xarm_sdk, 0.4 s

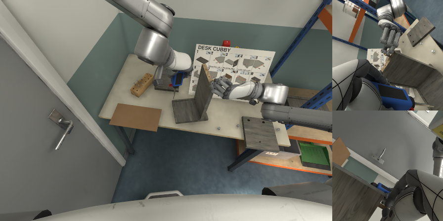R 574 -250 1103, 82 57 -3, -57 82 8, 0, tips 18 42 123, 19 61 124, 7 48 69, -11 46 61. L 592 -98 1126, 44 6 -90, -12 99 1, 35, tips 14 -24 133, 23 -75 136, 5 -76 137, -13 -68 132. Base. Head -5 56. Camera 127 -10 1570, 55 -5 -83, -9 -100 0
right.set_servo_cartesian([573.7, -250.2, 1103.2, 109.0, 85.2, 143.6])
right.set_gripper_position(0)
right.move_thumb(18.2, 42.0, 122.6)
right.move_index(19.3, 61.4, 123.7)
right.move_middle(6.8, 47.9, 69.4)
right.move_ring(-10.9, 45.7, 61.4)
left.set_servo_cartesian([591.5, -98.0, 1126.4, 179.4, 26.4, -173.6])
left.set_gripper_position(285)
left.move_thumb(14.4, -24.5, 133.0)
left.move_index(23.1, -75.3, 136.3)
left.move_middle(5.3, -75.6, 136.6)
left.move_ring(-12.7, -67.7, 131.8)
base.move(0.0, 0.0, 0.0)
head.move(-5.1, 55.9)

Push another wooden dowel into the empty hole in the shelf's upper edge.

right.set_servo_cartesian([573.4, -249.7, 1104.6, 108.5, 85.3, 143.2])
right.set_gripper_position(87)
right.move_thumb(16.9, 31.1, 122.6)
right.move_index(18.3, 70.2, 123.8)
right.move_middle(6.8, 46.9, 76.5)
right.move_ring(-10.9, 44.7, 67.4)
left.set_servo_cartesian([591.1, -97.9, 1127.4, 179.4, 26.4, -173.6])
left.set_gripper_position(164)
left.move_thumb(25.4, -83.4, 99.0)
left.move_index(21.7, -38.8, 120.3)
left.move_middle(5.5, -54.1, 128.2)
left.move_ring(-11.7, -61.7, 129.9)
base.move(0.2, -0.1, 0.0)
